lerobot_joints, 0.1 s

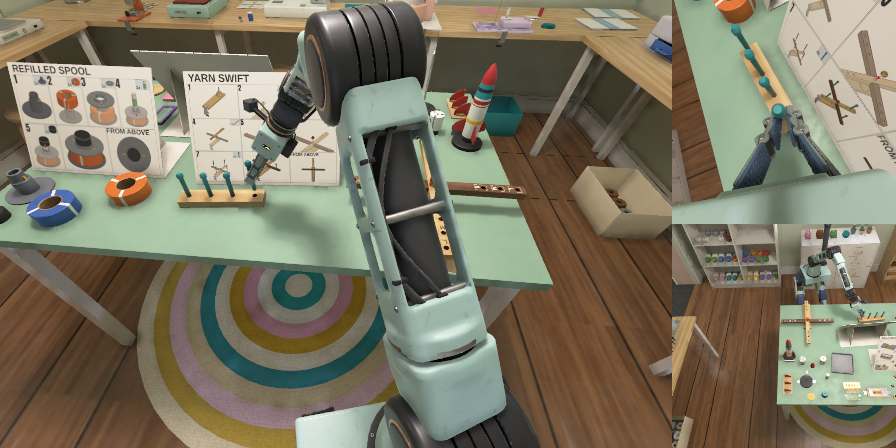R joints -12 41 -4 81 41 47 98, 658 233 91, 22 48 -85, 91 -41 0, 11. Torso joints 262. Base. Camera -2 122 597, 67 -11 -74, -16 -99 0
{"j1.pos": -12.0, "j2.pos": 41.0, "j3.pos": -3.6, "j4.pos": 81.2, "j5.pos": 41.2, "j6.pos": 46.6, "j7.pos": 97.8, "grip.pos": 8, "t1.pos": 262.1, "forward.pos": 0.0, "left.pos": 0.0, "turn_left.pos": 0.0}

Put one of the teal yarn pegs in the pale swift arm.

{"j1.pos": -11.0, "j2.pos": 37.9, "j3.pos": -5.5, "j4.pos": 80.6, "j5.pos": 40.1, "j6.pos": 50.3, "j7.pos": 100.7, "grip.pos": 0, "t1.pos": 262.1, "forward.pos": -0.1, "left.pos": 0.1, "turn_left.pos": 0.0}
